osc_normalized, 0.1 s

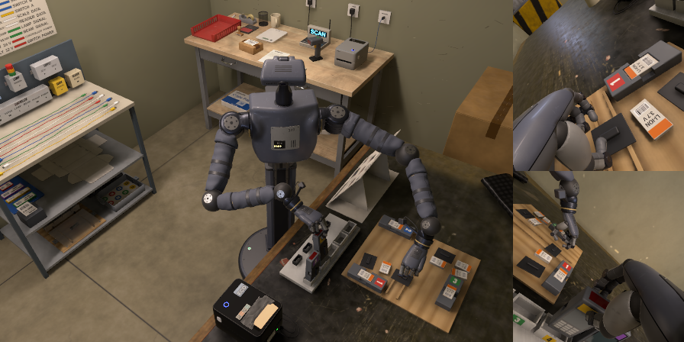R 497 96 1045, 31 24 -92, 55 74 39, 21, tips 15 27 124, 24 63 125, 6 63 125, -10 43 56, -22 42 51. L 603 426 905, -4 -4 -100, -77 64 0, 15, tips 17 -26 107, 17 -68 108, 6 -44 74, -10 -40 66, -21 -39 59. Base. Camera 1597 -163 2362, -75 2 -66, 6 100 -4

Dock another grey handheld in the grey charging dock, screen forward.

[-0.016, -0.003, -0.004, 0.000, 0.000, 0.000, 0.87, 0.000, 0.000, 0.000, 0.000, 0.000, 0.000, 0.000, 0.000, 0.000, 0.000, 0.000, 0.000, 0.000, 0.000, 0.000, 0.000, 0.000, 0.000, 0.000, 0.000, 0.000, 0.68, 0.000, 0.000, 0.000, 0.000, 0.000, 0.000, 0.000, 0.000, 0.000, 0.000, 0.000, 0.000, 0.000, 0.000, 0.000, 0.000, 0.000, 0.000]
